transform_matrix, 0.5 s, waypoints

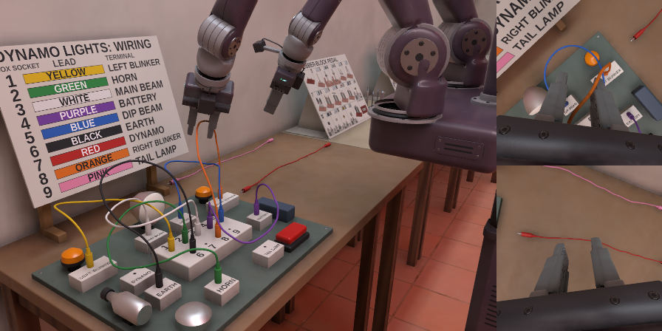R 455 34 221, 48 -13 -87, 37 -87 33, 32. L 449 315 216, 43 -21 -88, -73 -65 -21, 32. Base. Camera -184 1003 468, 56 -76 -34, -80 -59 0
right matrix: 0.794 0.369 0.484 0.455 0.481 -0.868 -0.128 0.034 0.373 0.334 -0.866 0.221; gripper: 0.032
left matrix: 0.525 -0.733 0.432 0.449 -0.733 -0.647 -0.207 0.315 0.431 -0.208 -0.878 0.216; gripper: 0.032
base: 0.000 0.000 0.000

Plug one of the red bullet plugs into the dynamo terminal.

right matrix: 0.737 0.585 0.339 0.464 0.672 -0.582 -0.458 -0.124 -0.071 0.565 -0.822 0.196
left matrix: 0.325 -0.858 0.398 0.457 -0.945 -0.278 0.172 0.237 -0.037 -0.432 -0.901 0.192
